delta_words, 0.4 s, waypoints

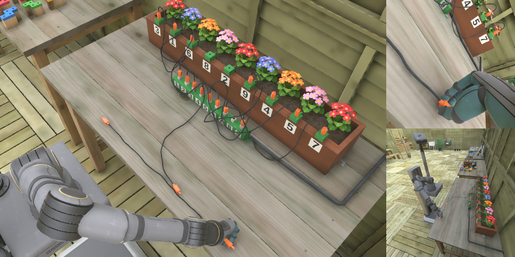R 102 1011 363, 15 98 -16, 75 -1 66, 8, tips 12 25 104, 19 45 106, 4 47 105. Base. Camera 1035, 0 79 61, 100 0 0

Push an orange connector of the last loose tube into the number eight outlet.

R left 11 up 77 away 33 tipaway 9 cw 16 tipleft 4 close 8t502512497i498490497m500496499 B500500500
